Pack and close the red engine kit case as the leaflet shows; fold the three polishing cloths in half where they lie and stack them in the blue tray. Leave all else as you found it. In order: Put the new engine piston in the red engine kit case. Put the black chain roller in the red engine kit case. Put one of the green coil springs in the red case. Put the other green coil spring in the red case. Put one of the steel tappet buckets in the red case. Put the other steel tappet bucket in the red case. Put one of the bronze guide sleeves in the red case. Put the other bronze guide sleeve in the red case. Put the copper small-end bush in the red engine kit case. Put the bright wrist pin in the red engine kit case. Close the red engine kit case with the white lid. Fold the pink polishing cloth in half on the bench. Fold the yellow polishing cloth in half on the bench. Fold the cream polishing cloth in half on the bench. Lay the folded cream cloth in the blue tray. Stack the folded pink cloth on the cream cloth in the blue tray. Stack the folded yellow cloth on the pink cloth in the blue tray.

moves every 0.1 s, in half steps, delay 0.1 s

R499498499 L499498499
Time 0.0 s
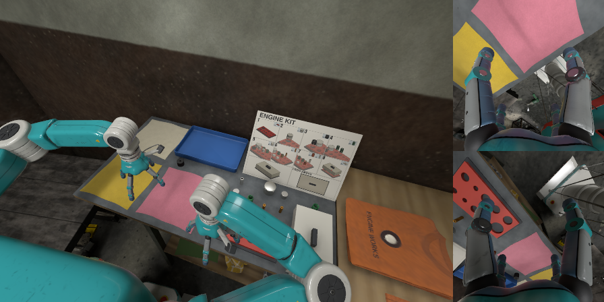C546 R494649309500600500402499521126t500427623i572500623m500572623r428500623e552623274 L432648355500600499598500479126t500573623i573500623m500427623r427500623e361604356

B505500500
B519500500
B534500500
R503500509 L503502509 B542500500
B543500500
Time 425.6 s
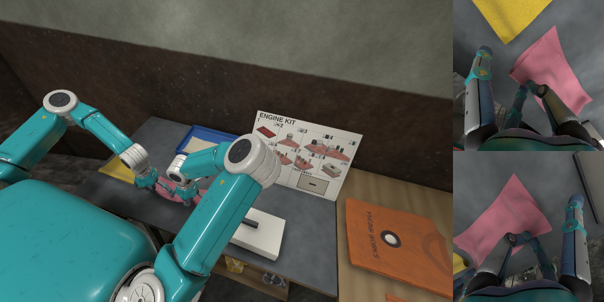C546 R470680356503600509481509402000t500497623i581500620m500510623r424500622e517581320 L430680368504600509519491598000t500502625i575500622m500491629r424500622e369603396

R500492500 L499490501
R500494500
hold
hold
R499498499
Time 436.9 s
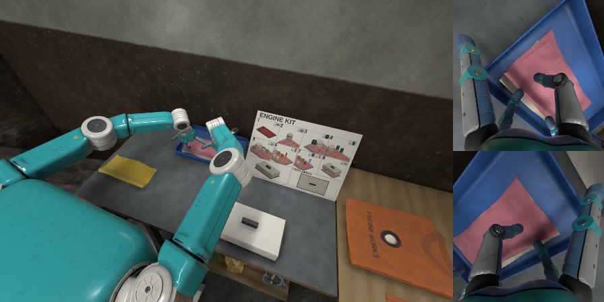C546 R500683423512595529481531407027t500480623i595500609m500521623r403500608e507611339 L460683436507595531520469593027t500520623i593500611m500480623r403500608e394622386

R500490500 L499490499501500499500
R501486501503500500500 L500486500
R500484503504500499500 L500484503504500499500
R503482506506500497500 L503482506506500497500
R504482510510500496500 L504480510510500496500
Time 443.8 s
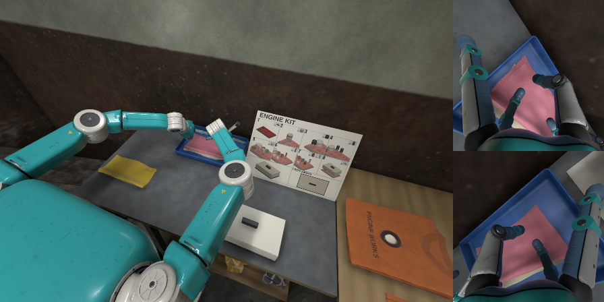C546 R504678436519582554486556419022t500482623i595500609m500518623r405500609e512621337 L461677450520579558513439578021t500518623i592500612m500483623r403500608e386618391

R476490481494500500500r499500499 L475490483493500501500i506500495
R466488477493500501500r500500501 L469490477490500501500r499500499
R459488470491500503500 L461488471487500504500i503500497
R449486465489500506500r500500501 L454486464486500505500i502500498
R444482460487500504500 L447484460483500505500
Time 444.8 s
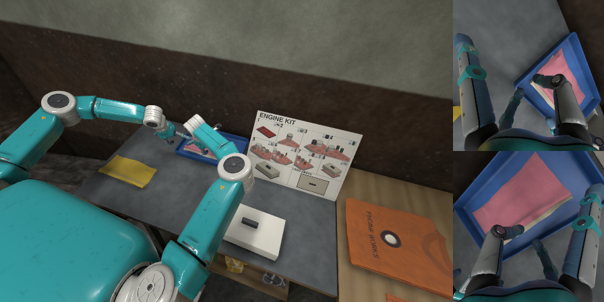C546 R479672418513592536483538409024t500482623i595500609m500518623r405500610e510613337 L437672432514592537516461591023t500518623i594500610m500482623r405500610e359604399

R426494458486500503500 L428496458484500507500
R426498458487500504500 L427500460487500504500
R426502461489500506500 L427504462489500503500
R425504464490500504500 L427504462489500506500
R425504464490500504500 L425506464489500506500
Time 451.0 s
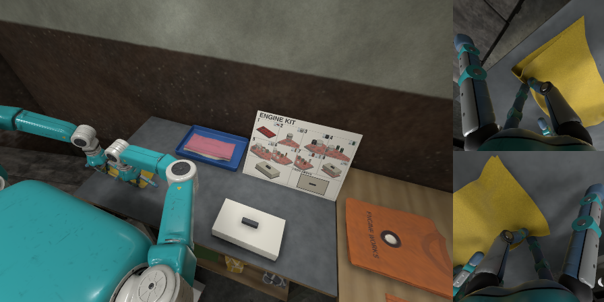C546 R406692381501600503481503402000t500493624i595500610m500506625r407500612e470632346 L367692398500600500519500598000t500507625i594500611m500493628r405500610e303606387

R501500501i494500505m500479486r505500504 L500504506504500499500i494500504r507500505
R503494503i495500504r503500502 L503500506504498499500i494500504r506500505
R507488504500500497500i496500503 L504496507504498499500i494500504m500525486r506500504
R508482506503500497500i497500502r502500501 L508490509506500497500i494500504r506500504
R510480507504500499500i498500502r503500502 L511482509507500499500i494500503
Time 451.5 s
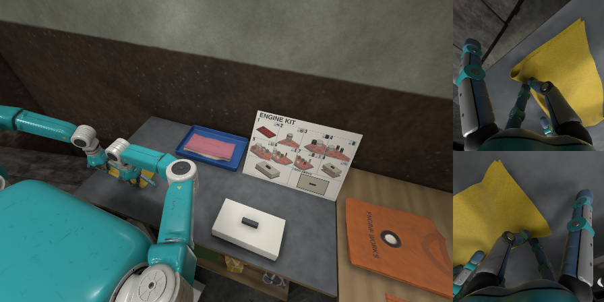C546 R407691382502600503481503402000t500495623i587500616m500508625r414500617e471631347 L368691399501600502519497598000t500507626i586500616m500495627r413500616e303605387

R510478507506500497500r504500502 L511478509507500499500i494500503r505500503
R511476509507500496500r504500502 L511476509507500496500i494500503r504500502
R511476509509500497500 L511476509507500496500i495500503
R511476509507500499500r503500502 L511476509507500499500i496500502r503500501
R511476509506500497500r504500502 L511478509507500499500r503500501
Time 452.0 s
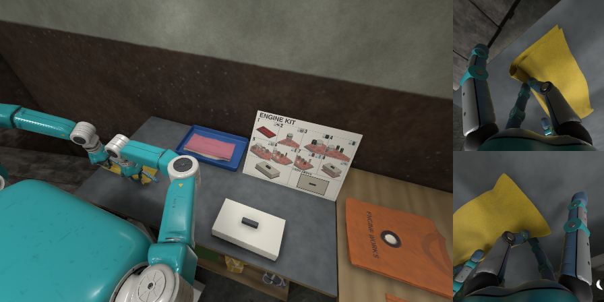C546 R410686384504600509481510402000t500495623i583500619m500508625r419500619e473627347 L371686402503600509518491598000t500507626i578500621m500496627r420500620e304603387

R511478509506500497500 L511478509507500496500i498500501r503500502
R510480507506500497500r501500500 L510478507506500497500r503500501
R511480506506500497500r501500500 L510480507507500499500
R508482506506500497500r502500500 L508484506
R506486503r502500501 L506488503504500499500
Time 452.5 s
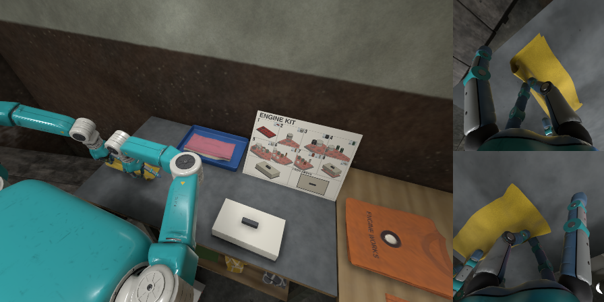C546 R413681387506599514481515403000t500495623i583500619m500508625r423500621e475624347 L374681405505599515518484597000t500507626i575500622m500495627r425500622e305602387

R504492501503500500500 L503490503
R503494500 L501492501
hold
hold
hold
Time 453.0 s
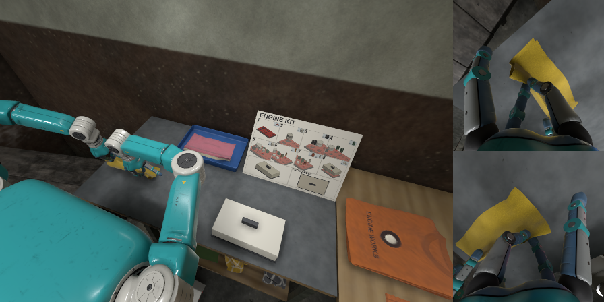C546 R414679388506599516482517403000t500495623i583500619m500508625r424500622e476623347 L375680406506599516518483597000t500507626i575500622m500495627r425500621e305601387

hold
R500494500 L501496499
R503492503501500499500 L503492500501500499500
R507484504 L506484503
R510478504503500500500 L510478504503500500500
R513472507504498499500 L513472507504500499500
R515466510504498499500 L517464509504498499500
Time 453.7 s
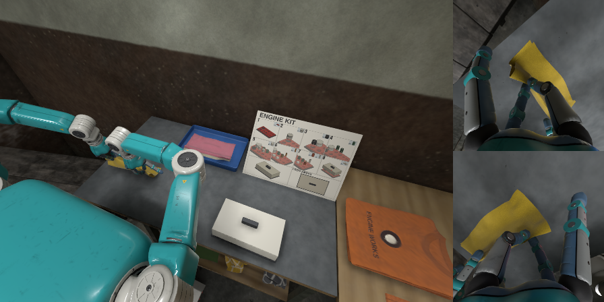C546 R416676389507598517482518403000t500495623i583500619m500508625r424500622e477620347 L376677407506598518518481597000t500507626i575500622m500495627r425500621e305600387

R520458514504498499500 L520458512504498499500
R524452516506498497500 L524454513506498497500
R531450517506498497500 L530450516507498496500e520478503
R538452519509498497500 L537450515507498496500
R548456520509498497500 L546456516507498496500
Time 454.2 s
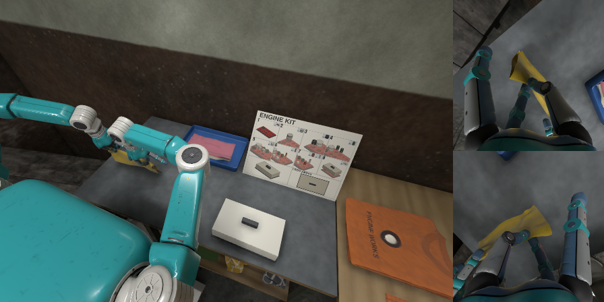C546 R422665394509597522484523404000t500494623i583500619m500508625r424500622e483613346 L383665411509597523516476596000t500507626i575500622m500495627r425500621e310595388

R552460519509498497500 L552462516507498496500
R555464519509498497500 L554464518509498494500
R556464518509498497500 L555464516509498494500
R558464519509498497500 L555464516509496494500
R558466519509498497500 L555466516509496494500
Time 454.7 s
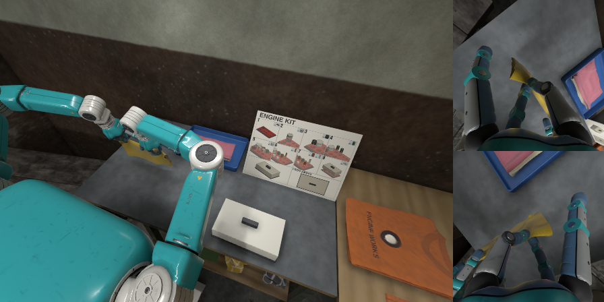C546 R437655400510595530486531406000t500494623i583500619m500507625r424500622e494608343 L398656416512595530513469594000t500507625i575500622m500495627r425500621e322592392

R558470519509498497500 L556470518509498494500
R556476520509498497500 L558474519509498494500
R559484523509498497500 L559482520507498496500e554492509
R561490525507498496500 L561490522507498496500
R563494525509498497500 L562494523509498494500
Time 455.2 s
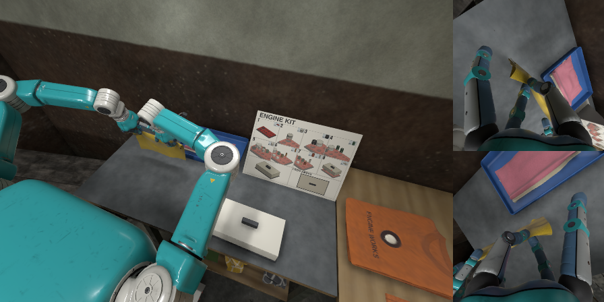C546 R453649406512592538489539409000t500494624i583500619m500507625r424500622e504607339 L413650422515592536509462592000t500507625i575500622m500495627r425500621e336591395

R563494525509498497500 L561494525509498494500
R562496526510498496500 L561494525509498494500
R562496526510500496500 L561494525509498494500
R562494526509500497500 L559496523509498494500
R563494528509498497500 L559496523510498496500
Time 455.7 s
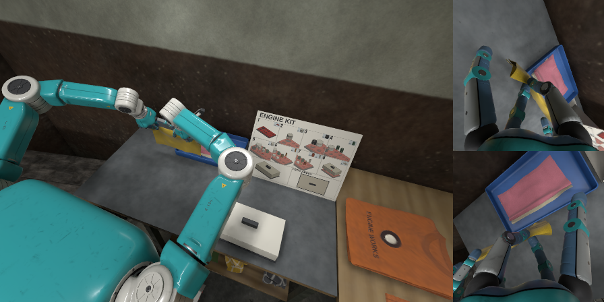C546 R471649414514588545492547412000t500494624i583500619m500507625r424500622e512608335 L430649429519588543505455589000t500507625i575500622m500495627r425500621e351593396

R562496526509498497500 L561496525510498496500
R562496526509498497500 L561494525509498494500
R559496529509498497500 L558498528507498496500
R558500533509500497500 L556500532507500496500
R555504536507500499500 L553504537507500496500
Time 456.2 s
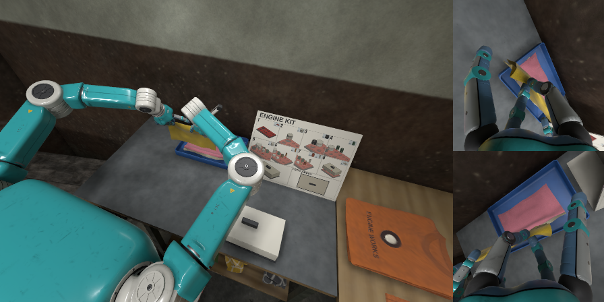C546 R487648422515584552494553415000t500494624i583500619m500507625r424500622e517610333 L447649437521584550502449586000t500506625i575500622m500495627r425500621e367597395

R550508540507500499500 L549506539507498496500
R543508539507500499500 L543508539507498496500
R539508534507500499500 L539506534507500496500
R534504529507500499500 L532506530506500497500
R529504524506500497500 L528504526506500497500
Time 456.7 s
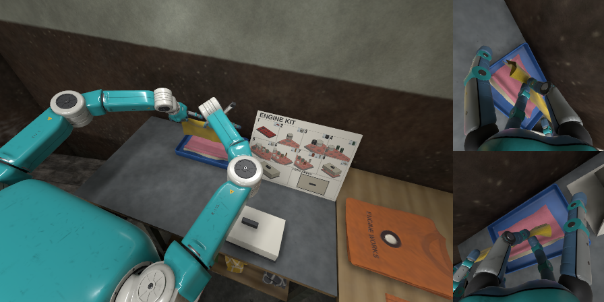C546 R500651433516581557495558419000t500494624i583500619m500507625r424500622e515614334 L459652447523580554499444583000t500506625i575500622m500495627r425500621e381604392

R522502520504500499500 L524502521
R517502514504500499500 L518500516504500499500
R513500510 L511500509
R507498504 L506498503
R501496501 L501498501
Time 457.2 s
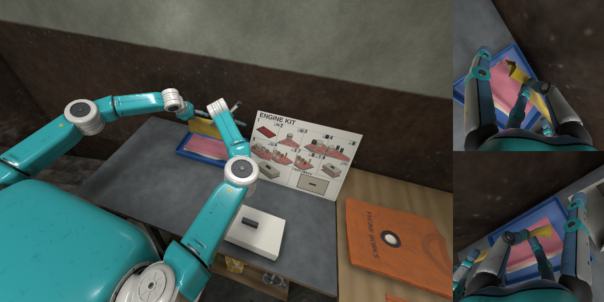C546 R506653438517579559496560420000t500494624i583500619m500507625r424500622e513615336 L465653452524579557499442581000t500506625i575500622m500495627r425500621e387608389

hold
hold
hold
hold
hold
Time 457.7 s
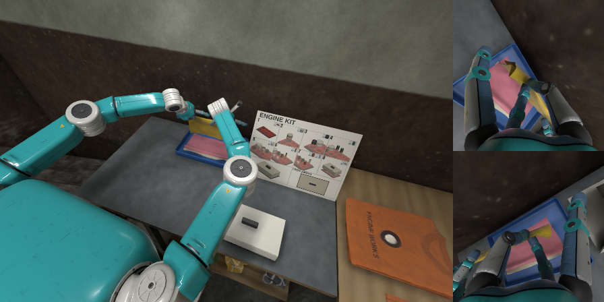C546 R506653438517579559496561421000t500494624i583500619m500507625r424500622e513615336 L465653453524579557499442581000t500506625i575500622m500495627r425500621e388608389

hold
hold
hold
hold
hold
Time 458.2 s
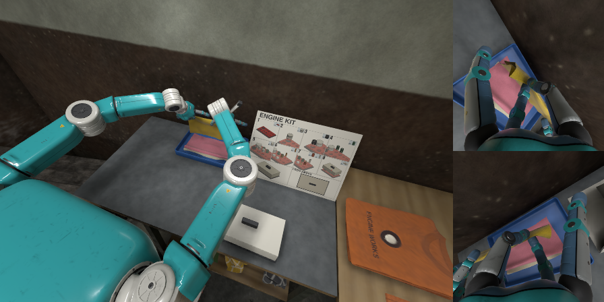C546 R506653438517579559496561421000t500494624i583500619m500507625r424500622e513615336 L465653453524579557499442581000t500506625i575500622m500495627r425500621e388608389

hold
hold
hold
R500498500 L500496500501500499500
R500500503 L501498501
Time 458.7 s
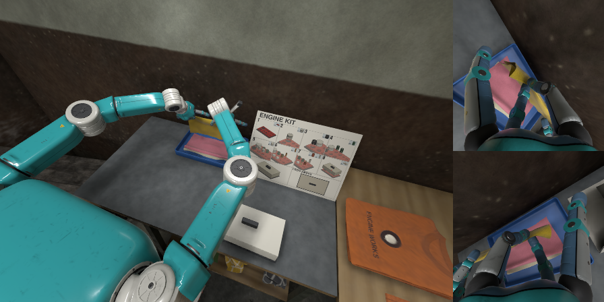C546 R506653438517579559496561421000t500494624i583500619m500507625r424500622e513615336 L465653453525578557498441581000t500506625i575500622m500495627r425500621e388608389

R501502507503500500500 L503502506501500499500
R506502511504500499500 L506504511504500499500
R508504514506500497500 L507504516506498497500
R508508517506500497500 L508506517507498496500
R510512519507500499500 L510510519507500496500
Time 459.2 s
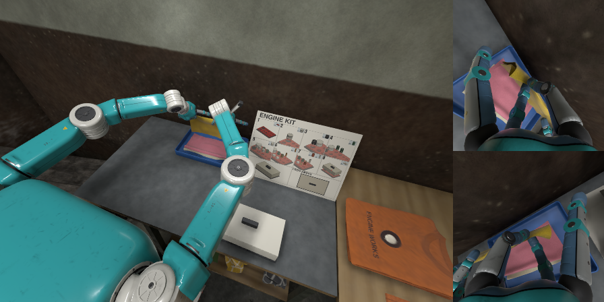C546 R507655442518576562497563423000t500494624i583500619m500507625r424500622e511617337 L467655456526576560496439579000t500506625i575500622m500495627r425500621e391611387

R510514516507500499500 L508514517506500497500
R506518509 L504520510
R500522500 L500524500
R494524491497500500500 L494522491499500501500
R495522483493500501500 L493520484494500503500
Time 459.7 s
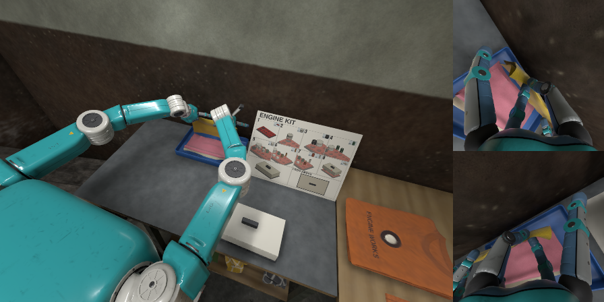C546 R508661444518575563497565424000t500494624i583500619m500507625r424500622e510621338 L468661458526574561496437578000t500506625i575500622m500495627r425500621e393616386

R493518479491500503500 L492520480490500504500
R493518479490500504500 L492518477490502504500
R490518479490500504500 L492518477491502506500
R490518479490500501500 L490518479491500506500
R492520477490500501500 L492520480491500506500
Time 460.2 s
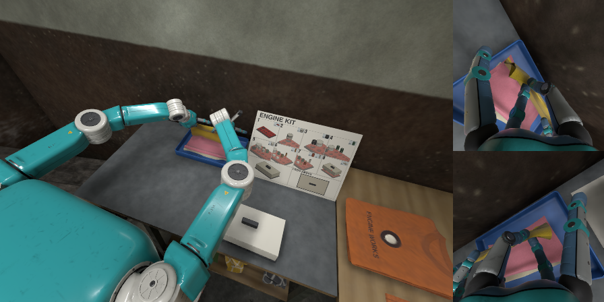C546 R506667438516581557495558419000t500494624i583500619m500507625r424500622e512622337 L466667453523580555499444583000t500506625i575500622m500495627r425500621e390616388

R493520479491500503500 L492518480493500507500
R493518479490500504500 L492518477493502507500
R492516477490500504500 L492520477491502506500
R490518479490500501500 L490520479490500507500
R490520479490500501500 L493520479491500508500
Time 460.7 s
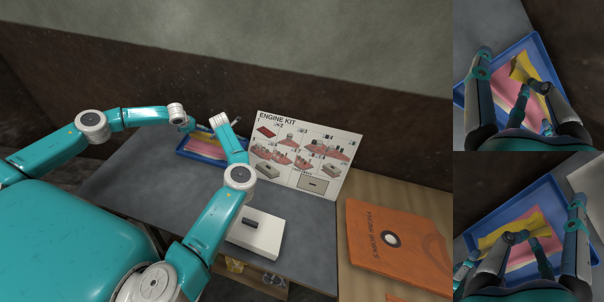C546 R504673433514586549494550414000t500494624i583500619m500507625r424500622e514624336 L463673447519586548503451587000t500506625i575500622m500495627r425500621e390618389

R490520479489500503500 L493518479491500508500
R493518479487500504500 L490518479489500508500
R490516479487500504500 L490516479489500508500
R490516479487500504500 L493518479490500510500
R490516479487500504500 L493516479490500510500
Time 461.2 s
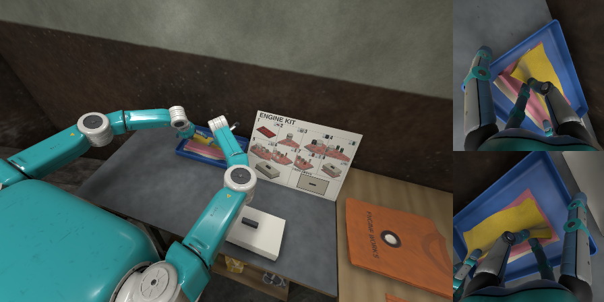C546 R502679427511591539492540409000t500494624i583500619m500507625r424500622e514626336 L461679442512591540507460591000t500507625i575500622m500495627r425500621e392620387

R492514480487500504500 L493514479489500511500
R495510483489500503500 L492510483490500510500
R496508487491500503500 L496508484491500508500
R496504490493500501500 L496504490
R497500491 L497502491497500503500
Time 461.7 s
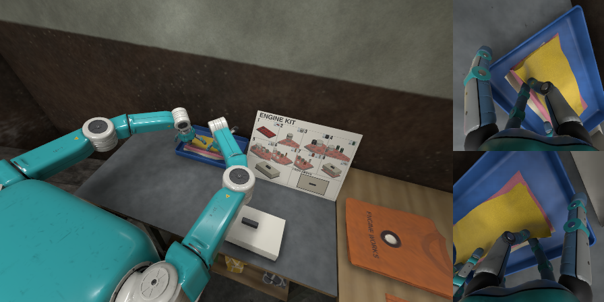C546 R500682423509595530491531405000t500494624i583500619m500507625r424500622e512627336 L460683437504595532510468594000t500507625i575500622m500495627r425500621e395623384

hold
R500498497
hold
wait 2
Rt500511493i503500498m500482488r498500499 Lt500486491i502500499m500522488r498500499
Rt500501497i507500495m500494494r490500495 Lt500497495i510500495m500507494r490500495
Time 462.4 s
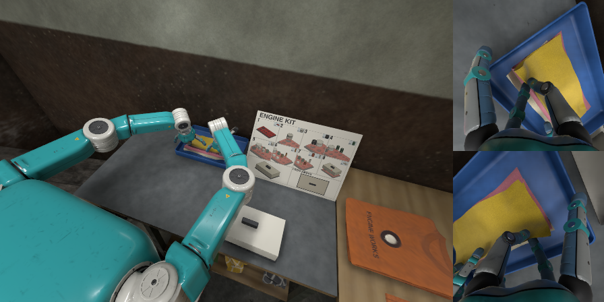C546 R500683423509595530491530405000t500494624i583500619m500507625r424500622e513627336 L460683437504595531510469594000t500507625i575500622m500495627r424500621e396623384

Rt500490499i511500492m500508497r485500491 Lt500510498i516500490m500489498r487500493
Rt500486500i509500493m500513499r486500491 Lt500514499m500483498r483500489
Rt500485501m500516500r490500493 Lt500514499i511500492m500479497r487500491
Rt500492501m500510501r491500493 Lt500507500i508500494m500488498
Rt500498500i503500497 Lm500496499r496500496
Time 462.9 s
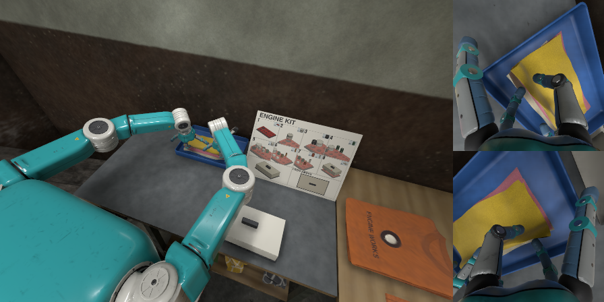C546 R500683423509595530491530405027t500479623i592500612m500520623r407500611e513627336 L460683437504595531510469594028t500521623i593500611m500479624r405500610e396623384

Ri503500497 Li504500497
Ri503500497 Lm500501500r499500499
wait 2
R499496499 L499496499
R499494499 L499494499
R499490496 L499490496
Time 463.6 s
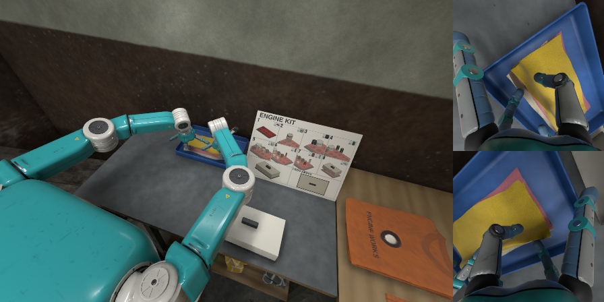C546 R500682423509595530491530405028t500480623i591500613m500521623r404500609e513627336 L460683437504595531510469594028t500521623i597500608m500480623r403500608e395623384

R497484494 L497486494
R497480494 L497480494
R497476494 L497476494
R499470493 L497470494
R497468494 L499468493
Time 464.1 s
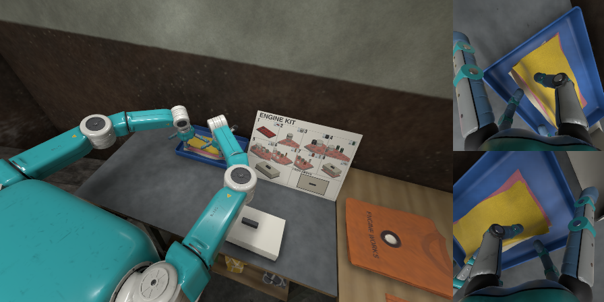C546 R500677422509595530491530405028t500480623i591500613m500521623r404500609e514624335 L459678436504595531510468594028t500521623i597500608m500480623r403500608e393619386

R496468493 L497468491
R499472493 L496472493
R499476496 L496476496
R499482496 L499484496
hold
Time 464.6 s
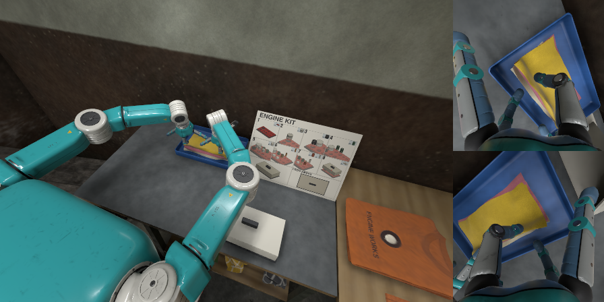C546 R499671421509595530491530405028t500480623i591500613m500521623r404500609e515621335 L459672435504595531510468594028t500521623i597500608m500480623r403500608e392615387

L500496497
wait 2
R497496497t500491500m500509500 L497494497t500508500m500492500
R497494494t500483500m500517500 L494492494t500516500m500483500
R496488490499502501500t500476500m500524500 L489486494499500499500t500523500m500476500
R495482486t500473500m500528500 L483480491497502497500t500526500m500472500
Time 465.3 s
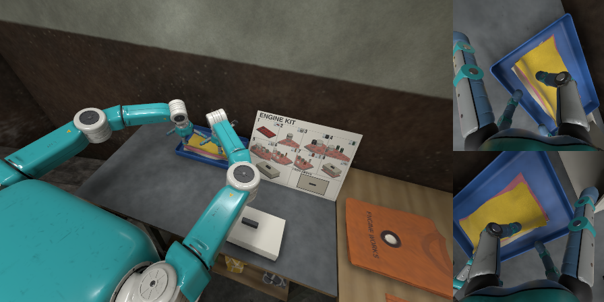C546 R499671420509595529491530405048t500469623i591500613m500530623r404500609e516620334 L458671434504595531510469594047t500531623i597500608m500471623r403500608e390614388

R493474482500504500500t500479500m500523500 L476472484497504497500t500522500m500477500
R490468476499504499500 L468466478497504497500
R488464467497504500500 L458460474494506497500
R485460462496506501500 L451458473494506497500m500497499e429462522
R484458455496506501500 L444460468494506497500e426460519
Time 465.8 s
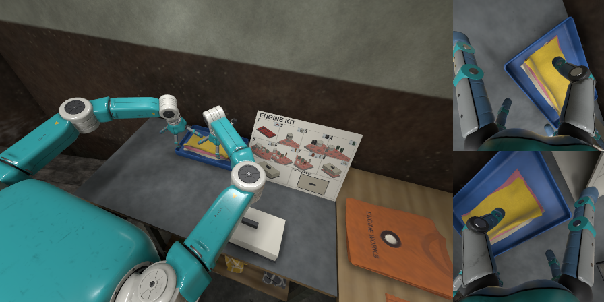C546 R497664414510596527488528405099t500444623i591500613m500556623r404500608e520616331 L450663430508596528513472595099t500557624i597500608m500445624r403500608e375605395

R481460449496504501500 L440464464
R479466442496504501500 L437470464496502501500
R478472440 L435476462496502501500
R478476438496502501500 L433480462496502501500
R478478438 L431480461496502501500
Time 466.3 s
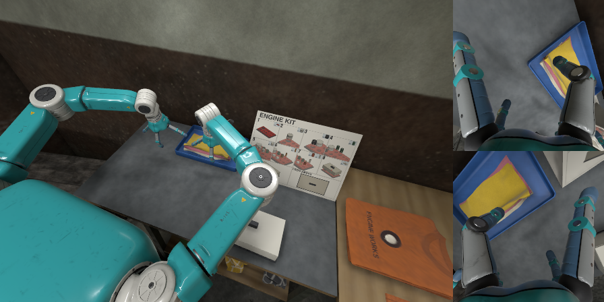C546 R492655399510597524484525405099t500444623i591500613m500557623r404500608e527611325 L433655420509597524516474595100t500557624i597500608m500444623r403500608e355598398

R478480438496500501500 L433482462
R480482439496500501500 L433484462496500501500
R479484442496502501500 L437484464496500501500
R482484447 L440484467497502503500
R485486456497502503500 L449486471497502503500
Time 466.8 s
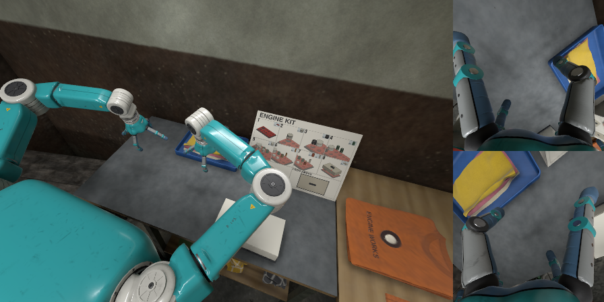C546 R486651383509597521482522404099t500444623i591500613m500557623r404500608e532608319 L415651411508597521517477596100t500557624i597500608m500444623r403500608e337594396

R488488464 L456488475
R490492473 L468490481
R492492480 L478492486499500501500
R496494487 L486494491
R499496493497500500500 L493496496
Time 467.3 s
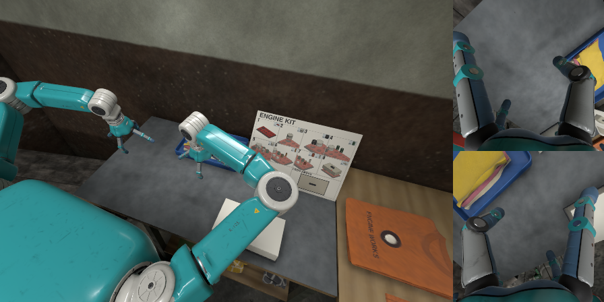C546 R484649376508598520481521404099t500444623i591500613m500557623r404500608e533607317 L406649406507598520518479596100t500557624i597500608m500444623r404500608e330593395

L497496497
R497498497500500500500
hold
L499498499
L499498499
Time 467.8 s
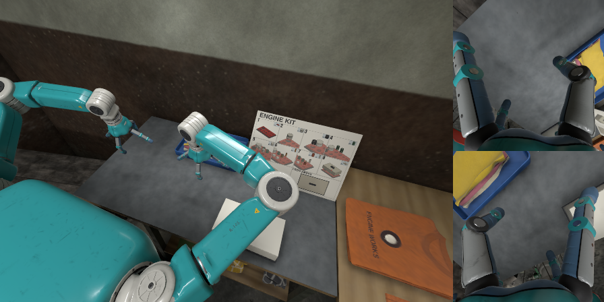C546 R483649375508598519481520404099t500444623i591500613m500557623r404500608e533607317 L405649405507598520518479596100t500557624i597500608m500444623r404500608e329593394

hold
hold
hold
hold
hold
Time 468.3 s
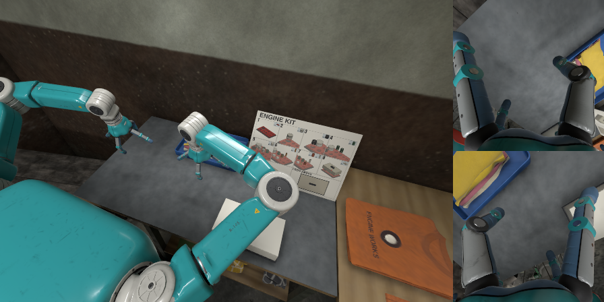C546 R483649375508598519481520404099t500444623i591500613m500557623r404500608e533607317 L405649405507598520518479596100t500557624i597500608m500444623r403500608e329593394

hold
hold
hold
hold
hold
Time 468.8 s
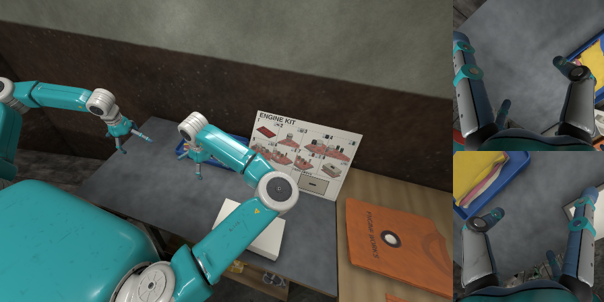C546 R483649375508598519481520404099t500444623i591500613m500557623r404500608e533607317 L405649405507598520518479596100t500557624i597500608m500444623r403500608e329593394

done
